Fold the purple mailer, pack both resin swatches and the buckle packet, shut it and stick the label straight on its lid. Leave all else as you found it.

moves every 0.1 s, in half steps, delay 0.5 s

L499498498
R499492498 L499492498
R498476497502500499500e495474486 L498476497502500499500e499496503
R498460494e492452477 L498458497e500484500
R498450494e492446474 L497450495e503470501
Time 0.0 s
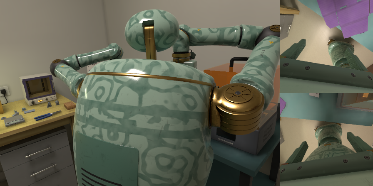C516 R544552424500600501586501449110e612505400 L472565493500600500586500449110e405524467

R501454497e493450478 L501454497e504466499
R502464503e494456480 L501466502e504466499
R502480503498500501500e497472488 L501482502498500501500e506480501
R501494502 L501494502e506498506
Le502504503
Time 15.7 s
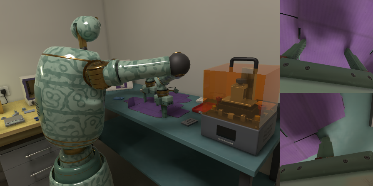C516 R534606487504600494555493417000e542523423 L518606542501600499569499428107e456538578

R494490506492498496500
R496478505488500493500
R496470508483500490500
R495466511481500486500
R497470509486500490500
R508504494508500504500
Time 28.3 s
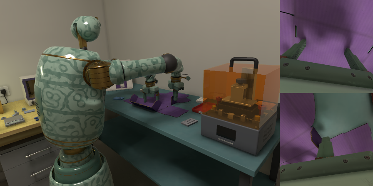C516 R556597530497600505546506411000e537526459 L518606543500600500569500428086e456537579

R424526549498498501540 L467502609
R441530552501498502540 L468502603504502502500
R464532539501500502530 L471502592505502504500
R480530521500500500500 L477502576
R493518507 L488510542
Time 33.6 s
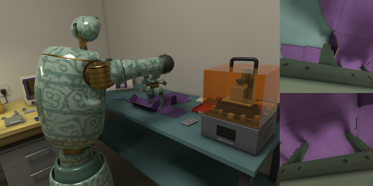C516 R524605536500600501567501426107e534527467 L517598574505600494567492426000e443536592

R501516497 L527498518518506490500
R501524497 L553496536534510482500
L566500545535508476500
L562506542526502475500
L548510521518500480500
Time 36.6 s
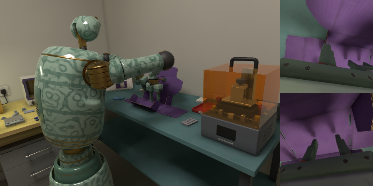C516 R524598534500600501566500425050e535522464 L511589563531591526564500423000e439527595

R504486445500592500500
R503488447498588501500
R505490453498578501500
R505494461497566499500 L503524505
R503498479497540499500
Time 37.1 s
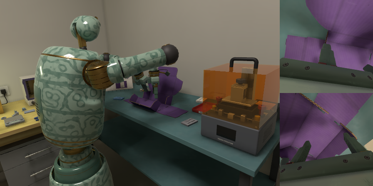C516 R524584524500600500493500400092e538516453 L511589563531591526564500423000e439527595

R501500494
hold
hold
hold
hold
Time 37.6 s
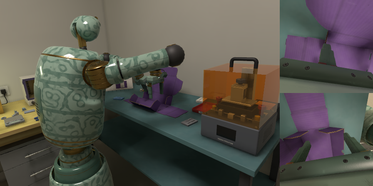C516 R525580510500600500426501432092e541516439 L511589563531591526564500423000e439527595

R505504504
hold
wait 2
L496526498
L488528493
L486528490
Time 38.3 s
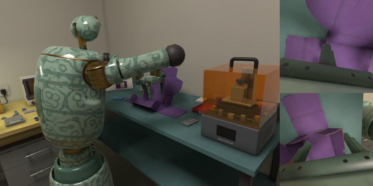C516 R525580509500600500423500437092e541516439 L511589563531591526564500423000e439527595

L487528492
L487528492500500500500
L487522487
L492516491
hold
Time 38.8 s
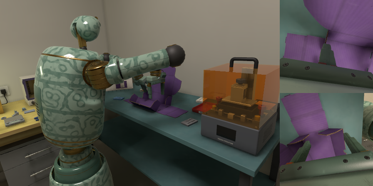C516 R525581509500600500423500437092e541516439 L510590561531591526564500423000e439527595

hold
hold
R507536503500496500494
R513566505500490500486
R517548510
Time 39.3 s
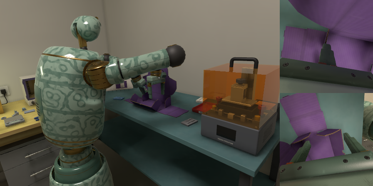C516 R525581509500600500423500437092e541516439 L506593559532591527564500423000e439528595

R517510515502498499496
R518492517
R522496519
R525498522
R522502521
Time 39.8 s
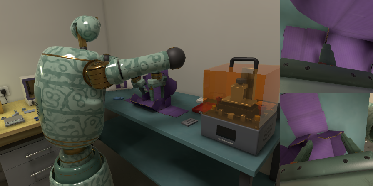C516 R527589510500600499425499434078e541521441 L506593559532591527564500423000e439529595

R513502513
R506502506500500500497
R501502502
hold
hold
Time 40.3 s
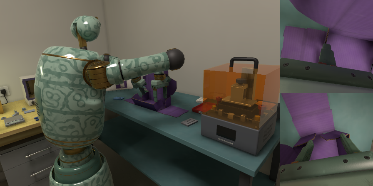C516 R533588515500600500425500433075e541520444 L506593559532591527564500423000e439529595

hold
R513506513502498499500
R524512525502498499497
R520516523
R507516514 L499508498
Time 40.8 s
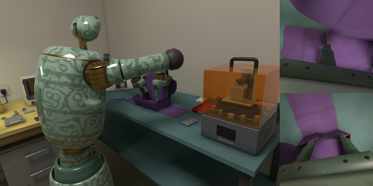C516 R534588516500600499425500433072e541520445 L506593559532591527564500423000e439529595

R502514506 L499498498
L498484501
L498458516497500502500
L491444530496500505500
L465462555492498513500
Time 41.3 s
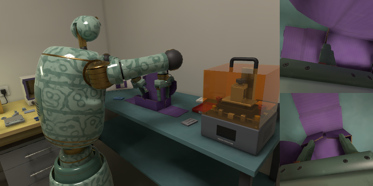C516 R537590520500600500426500433069e540521449 L506593559532591527564500423000e439529595

L438490576487496521500
L422510589484494526500
L420524588482494527500
L423544579485494527500
L431562566486494526500
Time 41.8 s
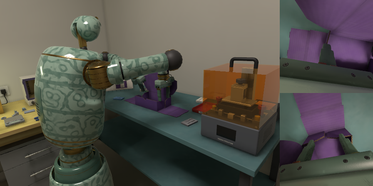C516 R537590521501600500426501433069e540521449 L505586561530592525563500423000e436524597

L447570550487496523500
L463570535489496519500
L481558518
L493544504
L498530501
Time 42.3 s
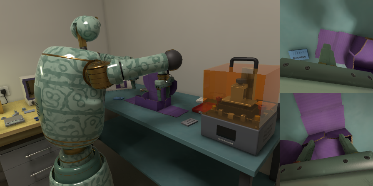C516 R537590521501600500426501433069e540521449 L485590584506599512566505425000e414527606

L500522500500500500500
hold
hold
L512502489500502500500
R497514499 L521500478500504500500
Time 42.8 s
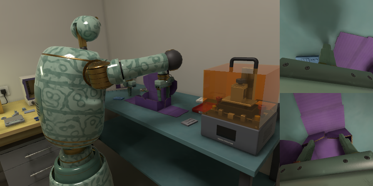C516 R537590521501600501426501433069e540521449 L478606590495600505568507427000e412534607

L520498479499502498500
L510496491498500497500
L503490498494500494500
L505484497493500493500
L507476496489500491500
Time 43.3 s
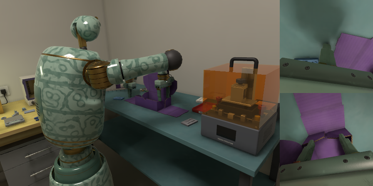C516 R537590521501600500426501433069e540522449 L479607589495600505567507426000e415535606

L509470492487500487500
L512464485480500482500
L516460477472500476500
L519464468467502472500
L519472460465502470500
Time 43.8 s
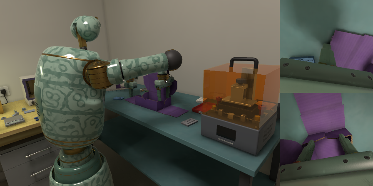C516 R537590521501600501426501433069e540522449 L481605587498600502567503425000e414534606

L520484458469500472500
L520498455474500476500
L520524458483502485500
L519536463489502491500
L518514469490500492500
